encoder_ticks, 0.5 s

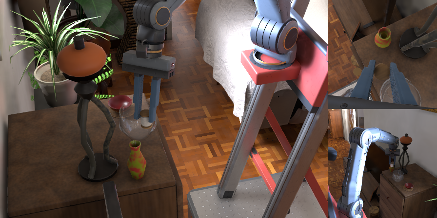R joints -31 13 101 9 50 -29, 548 346 144, 18 25 -95, 82 -57 1, 30. Torso joints 634. Camera 720 1493 1014, -15 -79 -59, -97 22 -4
1692,2192,3199,2152,2615,1718,30,634

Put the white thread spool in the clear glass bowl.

1747,2153,3252,2152,2598,1726,27,634
